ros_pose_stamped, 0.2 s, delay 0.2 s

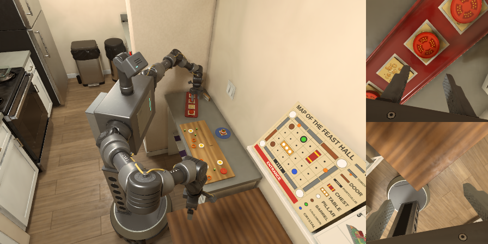R 457 -349 261, 0 0 -100, 0 -100 0, 110. L 328 723 59, 0 1 -100, 76 65 1, 53. Base. Camera 461 -805 1217, -11 72 -69, 98 19 4
right_pose: {position: {x: 0.4571, y: -0.3485, z: 0.2612}, orientation: {x: 1.000, y: 0.000, z: 0.000, w: 0.000}}
right_gripper: {position: 0.1100}
left_pose: {position: {x: 0.3284, y: 0.7229, z: 0.0592}, orientation: {x: -0.418, y: -0.909, z: -0.005, w: 0.000}}
left_gripper: {position: 0.0530}
base: {forward: 0.0000, left: 0.0000, turn_left: 0.000}

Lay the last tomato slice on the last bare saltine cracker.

right_pose: {position: {x: 0.4576, y: -0.3485, z: 0.2611}, orientation: {x: 1.000, y: 0.000, z: 0.000, w: 0.000}}
left_pose: {position: {x: 0.3707, y: 0.6267, z: 0.0587}, orientation: {x: -0.432, y: -0.902, z: 0.001, w: 0.000}}
